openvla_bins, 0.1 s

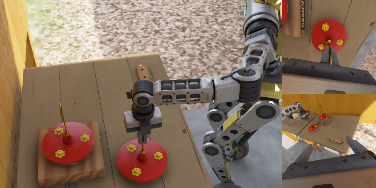R 211 -449 1438, -60 78 -16, -72 -45 53, 110. L 5 149 1118, -1 73 69, 98 -15 16, 5. Base. Camera 1022, 0 -72 -69

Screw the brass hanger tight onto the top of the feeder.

128 128 128 128 128 128 255 128 128 128 129 157 156 1 128 128 128
